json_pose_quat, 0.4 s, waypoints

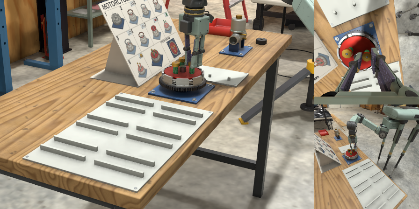R 647 209 103, 0 -1 -100, -100 -6 0, 24. Base. Camera -447 1326 626, 69 -61 -40, -66 -75 2
{"arm": {"position": [0.647, 0.209, 0.103], "rotation": [0.003, 0.727, -0.687, 0.001], "gripper": 0.024}, "base": [0.000, 0.000, 0.000]}

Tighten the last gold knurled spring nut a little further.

{"arm": {"position": [0.647, 0.211, 0.104], "rotation": [0.002, 0.714, -0.700, 0.001], "gripper": 0.033}}
